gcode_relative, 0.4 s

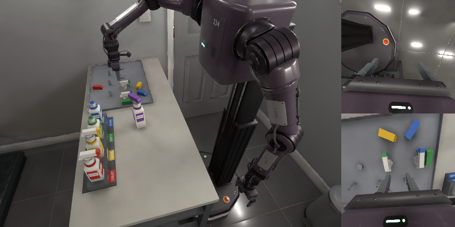R 486 -480 975, 0 0 -100, 5 100 0, 42. L -59 280 569, -1 0 -100, 0 100 0, 110. Base. Camera 453 595 1625, -20 -70 -69, -96 28 0

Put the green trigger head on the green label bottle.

T1 G91 G1 X-15.0 Y-38.9 Z-35.6 A0.3 B0.0 C0.8 S41.7
T2 G91 G1 X0.0 Y-0.3 Z0.2
